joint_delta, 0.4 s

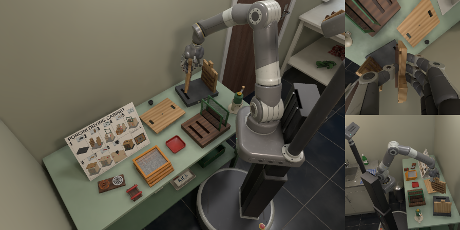R joints 72 26 25 106 -20 47 -59, 433 -429 348, 18 -7 -98, 98 5 18, 10, tips 0 -19 175, 30 14 178, 0 14 178, -30 15 178. Torso joints 981. Base. Camera 371 781 1357, 9 -63 -77, -99 -13 -1

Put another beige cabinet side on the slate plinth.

R501594507427435543350490t500534481i500482492m500481491r500481491 B500500500
